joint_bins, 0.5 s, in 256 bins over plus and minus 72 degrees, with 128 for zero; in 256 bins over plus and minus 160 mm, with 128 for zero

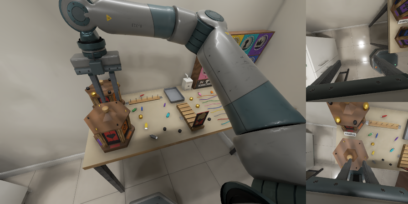R joints 110 11 -83 100 -69 97 -87, 496 51 252, 0 0 -100, -3 -100 0, 42. L joints -7 118 19 101 120 -94 18, 457 537 295, 0 0 -100, 0 -100 0, 128. Torso joints 595. Base. Head -16 42. Camera 135 -19 527, 71 -21 -67, -27 -96 0

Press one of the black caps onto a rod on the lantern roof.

126 156 126 151 128 127 134 72 128 128 128 128 128 128 128 255 128 128 128 128 128 128
